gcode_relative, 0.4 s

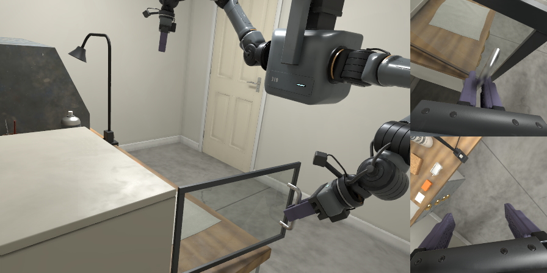R 424 -446 420, 11 4 -99, -44 -89 -8, 94. L 491 411 112, 22 -68 -70, -95 -31 0, 14. Base. Camera 1030 764 469, -57 -77 -31, -82 56 11

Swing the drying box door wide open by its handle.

T2 G91 G1 X5.7 Y32.2 Z0.0 A0.0 B0.0 C-4.3 S0.1
